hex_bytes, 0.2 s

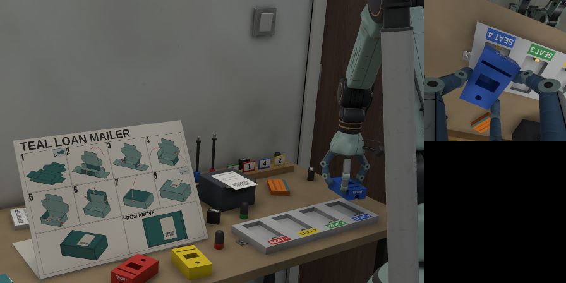R 384 611 1619, 0 100 0, -92 -1 -38, 64, tips 0 -48 147, 30 19 146, -32 19 146. Base. Camera 702, 2 30 95, 100 -5 0

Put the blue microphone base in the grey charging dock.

83F7F78C07FD7FE5E8A7F800800800800800800800800800800800800
